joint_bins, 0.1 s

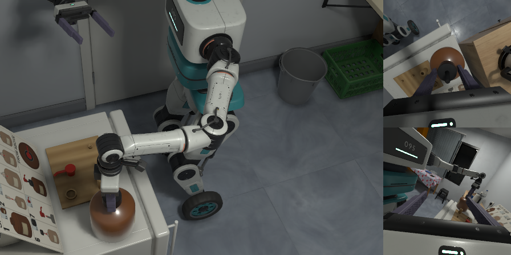R joints 50 32 -35 86 -44 87 -84, 415 -40 273, -41 91 -7, 86 41 30, 128. L joints 101 66 -89 64 -90 101 164, 485 543 176, 0 -1 -100, 25 97 0, 67. Torso joints 373. Base. Camera 611 1289 1522, -26 -55 -79, -95 30 10

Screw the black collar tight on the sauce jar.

128 128 128 128 128 128 128 255 128 128 128 128 128 128 128 105 128 128 128 128
